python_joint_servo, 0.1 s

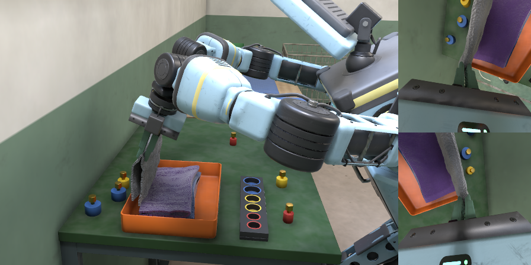R joints 133 0 -85 59 83 -84 145, 651 48 182, 36 11 -93, 93 6 36, 4. L joints 139 45 -94 89 -91 81 -43, 635 269 180, 36 -4 -93, -93 -6 -36, 4. Torso joints 337. Base. Camera 395 1073 530, 13 -93 -33, -99 -15 2
right.servo_j([2.329, -0.002, -1.485, 1.031, 1.441, -1.469, 2.534])
right.gripper.move(0.004)
left.servo_j([2.426, 0.788, -1.639, 1.547, -1.589, 1.420, -0.752])
left.gripper.move(0.004)
torso.move(0.337)
base.move(0.000, 0.000, 0.000)

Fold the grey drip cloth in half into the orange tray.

right.servo_j([2.307, 0.006, -1.496, 1.050, 1.414, -1.444, 2.548])
right.gripper.move(0.000)
left.servo_j([2.401, 0.798, -1.645, 1.563, -1.618, 1.384, -0.742])
left.gripper.move(0.000)
